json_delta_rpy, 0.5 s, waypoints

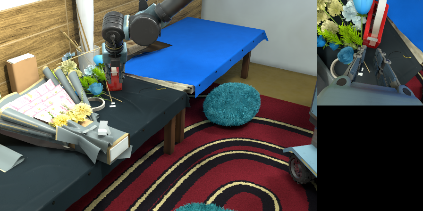R 594 897 88, 46 -3 -89, -7 -100 0, 30. Camera -713 1040 677, 85 -21 -48, -23 -97 1

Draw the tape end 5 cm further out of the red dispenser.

{"arm": {"position": {"x": 16.2, "y": -1.5, "z": -8.3}, "rotation": {"roll": 0.0, "pitch": 0.0, "yaw": -0.2}}}
